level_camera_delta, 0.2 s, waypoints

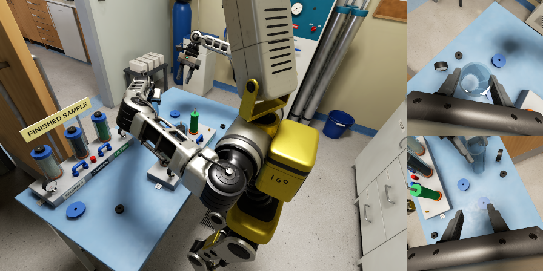R -67 493 990, -29 88 -36, -78 0 62, 48. L -206 564 870, 0 79 62, 100 0 0, 57. Base. Camera 717, 5 66 75, 100 -8 0

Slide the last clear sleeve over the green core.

R500500500499501500500 L531459491500507500494 B500500500
